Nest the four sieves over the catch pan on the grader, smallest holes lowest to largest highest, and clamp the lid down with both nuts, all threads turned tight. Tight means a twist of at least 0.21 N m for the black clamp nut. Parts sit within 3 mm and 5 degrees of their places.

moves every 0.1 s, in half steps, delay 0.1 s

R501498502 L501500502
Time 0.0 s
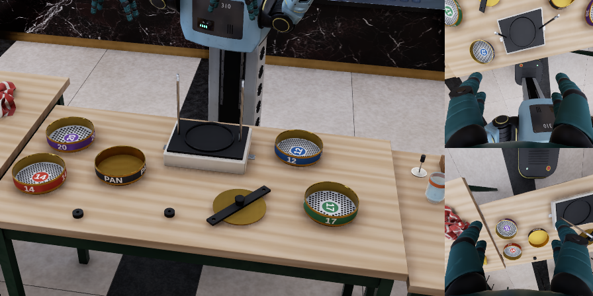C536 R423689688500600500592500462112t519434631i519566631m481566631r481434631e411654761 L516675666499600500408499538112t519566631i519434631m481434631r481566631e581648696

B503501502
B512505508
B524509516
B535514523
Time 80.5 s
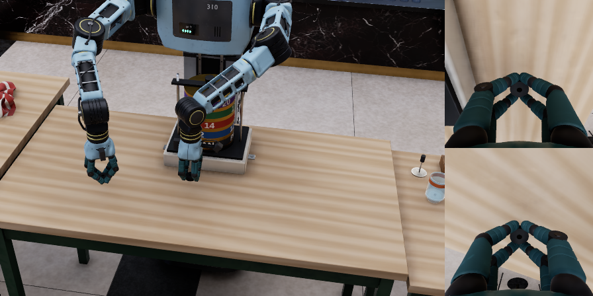C536 R423772586500600500593500536002t519493630i519511630m481506631r481494630e408696660 L487772589499600500485500401000t519508630i519494630m481492630r481510630e544688633

hold
hold
hold
hold
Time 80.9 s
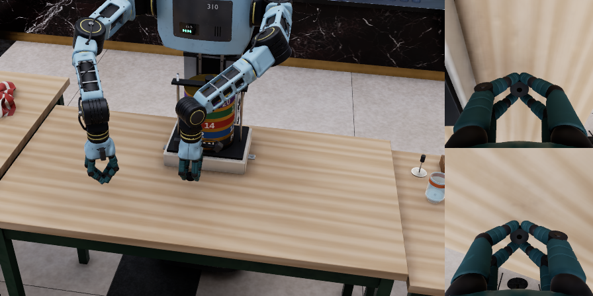C536 R423773586500600500593500536002t519493630i519511630m481506631r481494630e408696660 L487773589499600501485500401000t519508630i519494630m481492630r481510630e543688633

R501494504500498500500 L501494502
R501480504500492500500 L501480502500492500500
R503462505500484500500 L501460502500484500500
R509440511500472500500 L503430503500472500500
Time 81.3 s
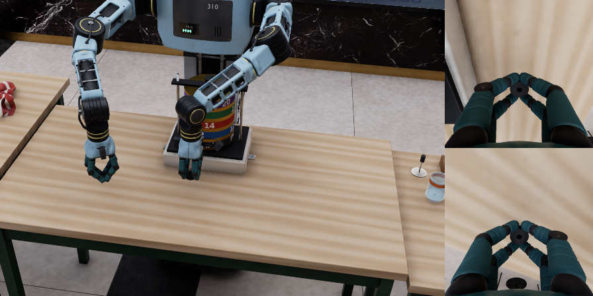C536 R423771587501600500593500538002t519493630i519511630m481506631r481494630e408696660 L487771589499600500487500401000t519508630i519494630m481492630r481510630e544688633

R515424519500460500500 L505408504500462500500
R524416530500454500500 L508394507500454500500
R533416537500452500500 L512392508500452500500
R541420545500452500500e475452515 L520392510500452500500
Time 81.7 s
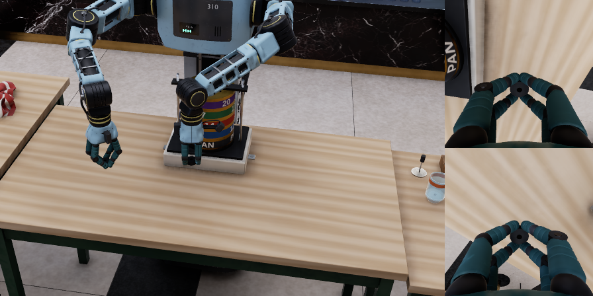C536 R425761589500600500584500554002t519493630i519511630m481506631r481494630e403690662 L488758590499600500505500400000t519508630i519494630m481492630r481510630e547680634

R546424549500450500500 L527396514501452498500
R549428554502450501500 L542402521501452498500
R552428557502450501500 L554410530501452498500
R553430560502452501500 L563420541500452500500
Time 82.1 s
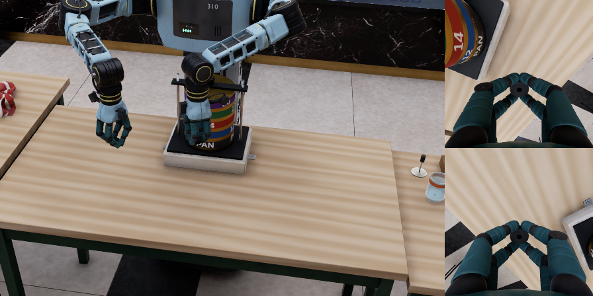C536 R433746597500600499562500578002t519493630i519511630m481506631r481494630e398682665 L493739592499600499536500407000t519508630i519494630m481492630r481510630e553669636

R555432562502452501500 L566428551502452501500
R557432563500450500500 L565436561502452501500
R559434563502450501500 L563440571502452499500e569450543
R559434563502450499500 L560444578502452499500
